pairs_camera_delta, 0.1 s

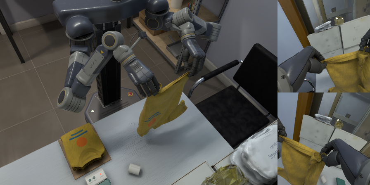R 57 -12 833, 41 67 62, 47 42 -77, 0, tips 14 47 121, 24 57 125, 4 59 126, -12 51 121, -28 54 109. L 203 -79 895, -17 92 35, -58 -38 72, 0, tips 15 -46 122, 17 -58 125, 4 -54 123, -12 -51 122, -27 -53 109. Base. Camera 1070, 7 -59 -80

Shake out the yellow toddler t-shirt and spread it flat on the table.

R: position x=+0 y=+0 z=+0 thumb thumb_x=+5 thumb_y=+22 thumb_z=-12 index index_x=-4 index_y=-17 index_z=-8 middle middle_x=+0 middle_y=-11 middle_z=-5 ring ring_x=+0 ring_y=+0 ring_z=+0 little little_x=+0 little_y=+0 little_z=+0 | L: position x=+0 y=+0 z=+0 thumb thumb_x=+4 thumb_y=-24 thumb_z=-13 index index_x=+3 index_y=+20 index_z=-8 middle middle_x=+0 middle_y=+5 middle_z=-2 ring ring_x=+0 ring_y=-1 ring_z=+0 little little_x=+0 little_y=+0 little_z=+0 | base forward=+0 left=+0 turn_left=+0.0
